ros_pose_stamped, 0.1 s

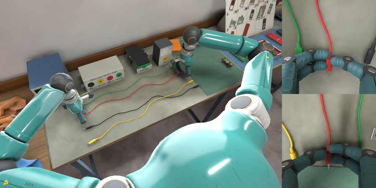R 450 -307 869, 1 1 -100, 100 1 1, 2, tips 0 -12 128, 12 7 129, -12 8 130. L 487 225 859, 0 -2 -100, -100 9 0, 2, tips 0 11 128, 12 -7 130, -12 -9 130. Base. Camera 48 191 1531, 49 -31 -82, -53 -85 0
right_pose: {position: {x: 0.4495, y: -0.3071, z: 0.8686}, orientation: {x: -0.705, y: -0.709, z: -0.008, w: 0.002}}
right_gripper: {position: 0.0020}
right_thumb: {thumb_x: 0.0000, thumb_y: -0.0116, thumb_z: 0.1282}
right_index: {index_x: 0.0115, index_y: 0.0067, index_z: 0.1293}
right_middle: {middle_x: -0.0115, middle_y: 0.0083, middle_z: 0.1300}
left_pose: {position: {x: 0.4873, y: 0.2247, z: 0.8588}, orientation: {x: 0.676, y: -0.737, z: 0.006, w: 0.006}}
left_gripper: {position: 0.0019}
left_thumb: {thumb_x: 0.0000, thumb_y: 0.0107, thumb_z: 0.1281}
left_index: {index_x: 0.0115, index_y: -0.0074, index_z: 0.1296}
left_middle: {middle_x: -0.0115, middle_y: -0.0092, middle_z: 0.1295}
base: {forward: 0.0000, left: 0.0000, turn_left: 0.000}

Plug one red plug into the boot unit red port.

right_pose: {position: {x: 0.4549, y: -0.2848, z: 0.8822}, orientation: {x: -0.648, y: -0.762, z: -0.008, w: 0.003}}
right_gripper: {position: 0.0000}
right_thumb: {thumb_x: 0.0000, thumb_y: 0.0056, thumb_z: 0.1160}
right_index: {index_x: 0.0115, index_y: -0.0073, index_z: 0.1206}
right_middle: {middle_x: -0.0115, middle_y: -0.0068, middle_z: 0.1205}
left_pose: {position: {x: 0.4873, y: 0.2249, z: 0.8573}, orientation: {x: 0.676, y: -0.737, z: 0.005, w: 0.006}}
left_gripper: {position: 0.0002}
left_thumb: {thumb_x: 0.0000, thumb_y: -0.0064, thumb_z: 0.1163}
left_index: {index_x: 0.0115, index_y: 0.0074, index_z: 0.1197}
left_middle: {middle_x: -0.0115, middle_y: 0.0061, middle_z: 0.1202}
